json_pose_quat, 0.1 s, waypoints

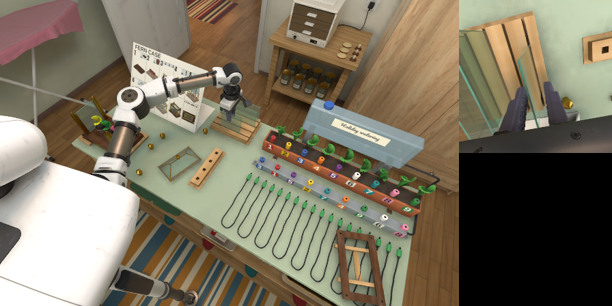R 821 -199 127, 0 0 -100, -98 21 0, 24. Base. Camera 118 -395 916, 54 15 -83, 29 -96 1
{"arm": {"position": [0.821, -0.199, 0.127], "rotation": [0.001, -0.627, 0.779, 0.000], "gripper": 0.024}, "base": [0.000, 0.000, 0.000]}

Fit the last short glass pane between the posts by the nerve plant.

{"arm": {"position": [0.821, -0.199, 0.128], "rotation": [0.001, -0.631, 0.776, 0.000], "gripper": 0.000}}
